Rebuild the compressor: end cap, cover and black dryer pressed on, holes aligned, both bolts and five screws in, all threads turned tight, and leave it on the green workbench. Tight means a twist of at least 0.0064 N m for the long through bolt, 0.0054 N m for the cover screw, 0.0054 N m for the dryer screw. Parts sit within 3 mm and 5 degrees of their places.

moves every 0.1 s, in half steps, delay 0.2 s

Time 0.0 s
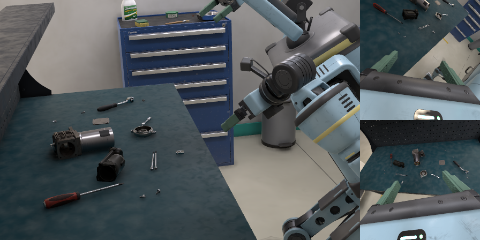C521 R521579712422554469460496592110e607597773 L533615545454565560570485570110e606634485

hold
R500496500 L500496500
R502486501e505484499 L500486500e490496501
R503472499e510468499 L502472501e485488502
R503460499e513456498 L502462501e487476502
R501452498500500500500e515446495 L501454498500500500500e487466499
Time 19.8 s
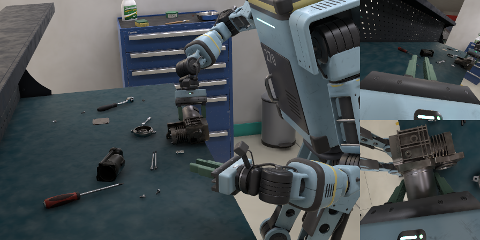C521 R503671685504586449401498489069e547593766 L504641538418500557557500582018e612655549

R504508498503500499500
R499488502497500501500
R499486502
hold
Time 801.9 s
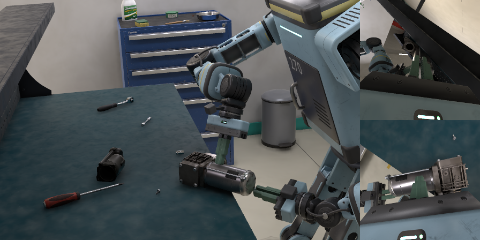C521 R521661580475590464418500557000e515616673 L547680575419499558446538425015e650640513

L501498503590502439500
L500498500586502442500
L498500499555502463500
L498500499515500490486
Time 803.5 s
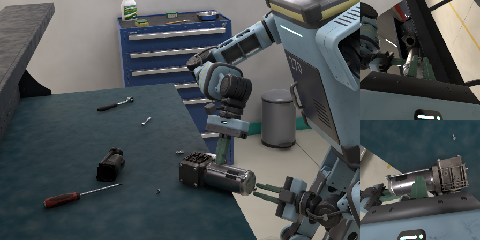C521 R521661580475590464418500557000e515616673 L548680576419499558470586458013e647639508

L498502499467498524500
L498504496425498551500
L498504496409498562500
L498502496414498558500
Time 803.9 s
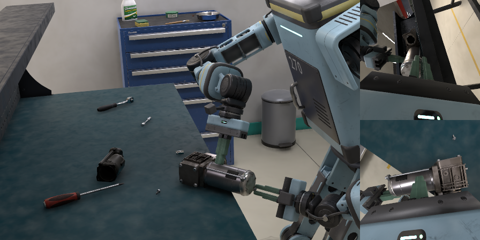C521 R521661580475590464418500557000e515616673 L548680576419499558462577449006e647639509

L499502497446498535500
hold
hold
hold
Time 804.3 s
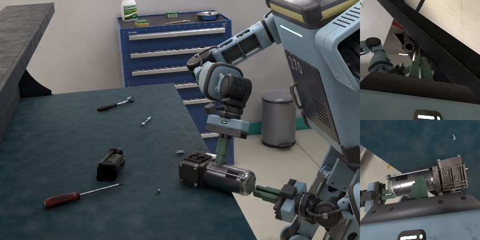C521 R521661580475590464418500557000e515616673 L547680575419499558446537424006e650640513

L502498501540502472510
L501496503578502447507
L501496503591502438500
L499498502586502442500
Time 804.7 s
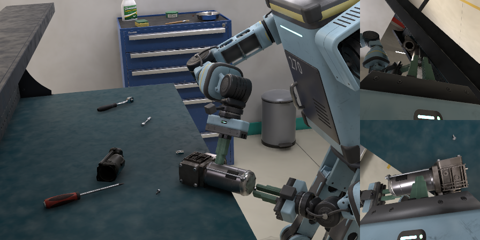C521 R521661580475590464418500557000e515616673 L548680576419499558452558434016e649640512

L498500499555500463500
L498502499515500490486
L498502499465500523500e515506518
L497502498425498551500
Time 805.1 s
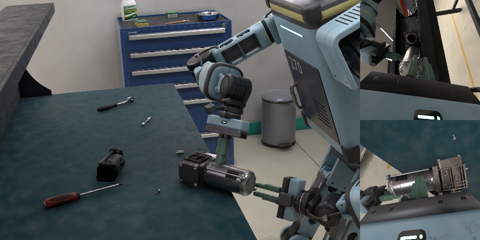C521 R521661580475590464418500557000e515616673 L548679576419499558479594472007e644638505

L498504496410498561500
L498502496414500558500
L498502499445500537500
L500500500487500511510
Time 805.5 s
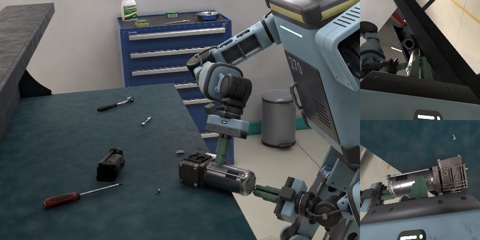C521 R521661580475590464418500557000e515616673 L547680576419500558448546428006e649640512

L502498501535500477507
L501498503575500449500
L499498502591502438500
L500498500588502443500
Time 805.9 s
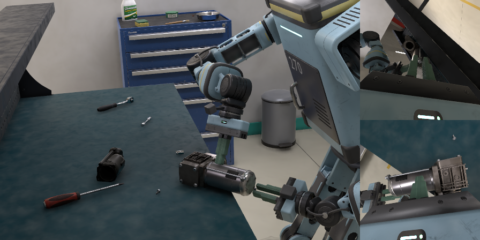C521 R521661580475590464418500557000e515616673 L548680576419499558456565439013e648640511

L498498499555500463500
L498500499515500490486
L498502499465500523500
L498504499426500549500
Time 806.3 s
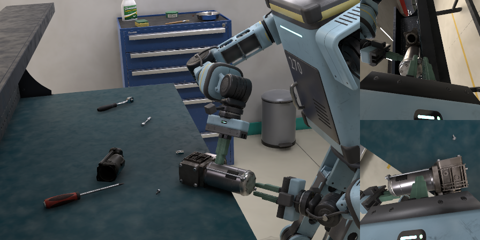C521 R521661580475590464418500557000e515616673 L548679576419499558479594472007e645638506

L499504497410500561500
L499504497414498558500
L498502499445498537500
L500500500485500510510
